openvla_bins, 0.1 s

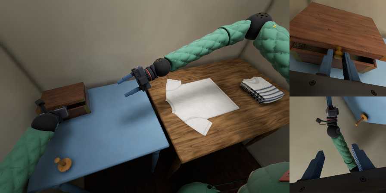R -99 -37 606, -86 49 -12, 40 80 43, 60. L -465 69 721, -30 -22 93, 93 -28 24, 22. Base. Camera 1522, 0 -66 -75

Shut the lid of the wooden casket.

128 128 128 128 128 128 139 128 132 131 128 127 128 39 128 128 128
